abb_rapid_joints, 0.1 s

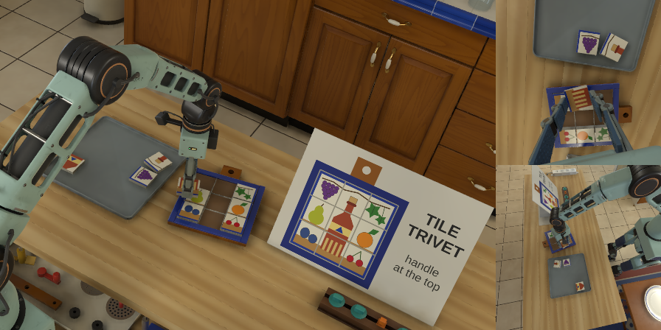R joints -1 50 -5 80 5 51 -125, 615 -22 76, -1 0 -100, 87 49 -1, 51. Torso joints 421. Base. Camera -316 -600 1223, 65 30 -70, 54 -83 14
MoveAbsJ [-1.0,49.8,-5.2,79.8,5.4,51.1,-125.2], vmax, fine, tool0;
g_MoveTo 51.3;
Set_torso [421.5];
Set_base [0.0,0.0,0.0];

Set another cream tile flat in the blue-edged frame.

MoveAbsJ [2.9,49.6,-7.2,81.4,7.5,50.0,-125.3], vmax, fine, tool0;
g_MoveTo 46.7;
